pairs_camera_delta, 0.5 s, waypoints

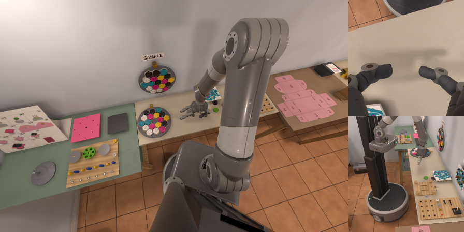R 183 -2 900, 9 52 85, -99 -1 11, 46, tips 0 -36 158, 30 124 157, 0 34 160, -30 125 157. Base. Head 19 64. Camera 877, 0 -43 -90

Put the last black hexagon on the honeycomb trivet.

position x=+180 y=-50 z=+28 rotation rx=-2.3 ry=+6.9 rz=+5.2 grip=+1 thumb thumb_x=+0 thumb_y=+0 thumb_z=+0 index index_x=+0 index_y=+0 index_z=+0 middle middle_x=+0 middle_y=+0 middle_z=+0 ring ring_x=+0 ring_y=+0 ring_z=+0 | base forward=+0 left=+0 turn_left=+0.0 | head pan=-0.1 tilt=-0.1
